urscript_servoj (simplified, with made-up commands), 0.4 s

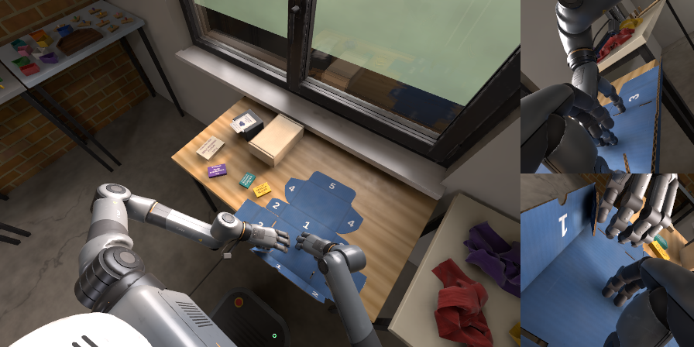R joints 25 43 -46 109 70 -60 -42, 466 -60 748, 5 1 -100, 1 100 1, 71, tips 17 1 123, 27 89 124, 6 89 124, -16 89 121. L joints 23 69 -73 125 -11 -10 58, 396 44 796, 19 -33 -93, -47 80 -38, 52, tips 16 -13 123, 27 -81 125, 6 -81 124, -16 -81 121. Torso joints 621. Base. Camera 235 -92 1672, 37 37 -85, 62 -78 -7
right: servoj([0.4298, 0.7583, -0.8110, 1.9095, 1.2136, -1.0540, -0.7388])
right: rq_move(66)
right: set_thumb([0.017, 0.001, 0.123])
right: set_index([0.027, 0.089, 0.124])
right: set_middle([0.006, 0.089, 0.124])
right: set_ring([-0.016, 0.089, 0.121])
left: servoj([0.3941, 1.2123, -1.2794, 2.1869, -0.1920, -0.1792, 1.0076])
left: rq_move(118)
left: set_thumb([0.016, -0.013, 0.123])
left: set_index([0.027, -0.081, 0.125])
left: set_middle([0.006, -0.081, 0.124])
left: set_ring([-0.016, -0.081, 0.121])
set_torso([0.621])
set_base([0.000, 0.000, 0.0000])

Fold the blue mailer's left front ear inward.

right: servoj([0.3887, 0.7888, -0.7834, 1.9894, 1.1721, -1.0389, -0.6380])
right: rq_move(62)
right: set_thumb([0.017, 0.002, 0.123])
right: set_index([0.027, 0.091, 0.124])
right: set_middle([0.006, 0.092, 0.124])
right: set_ring([-0.016, 0.092, 0.121])
left: servoj([0.4189, 1.3033, -1.2514, 2.1778, -0.1436, -0.0864, 1.0191])
left: rq_move(120)
left: set_thumb([0.017, -0.014, 0.123])
left: set_index([0.027, -0.081, 0.124])
left: set_middle([0.006, -0.081, 0.125])
set_base([0.000, 0.000, -0.0002])
